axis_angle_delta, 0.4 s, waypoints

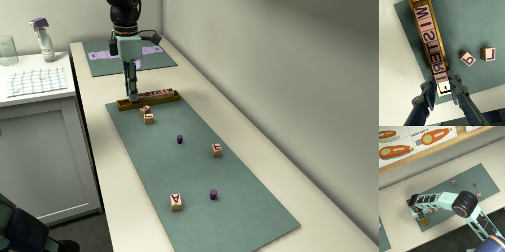R 358 404 58, 0 -1 -100, 29 -96 1, 25. Base. Camera 432 -331 476, 12 79 -60, 99 -12 5

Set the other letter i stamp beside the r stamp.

position: 0.2 0.0 -0.4; rotation: 0.50 -0.56 0.66 0.4; gripper: 0.0
base: 0.0 -0.1 0.0
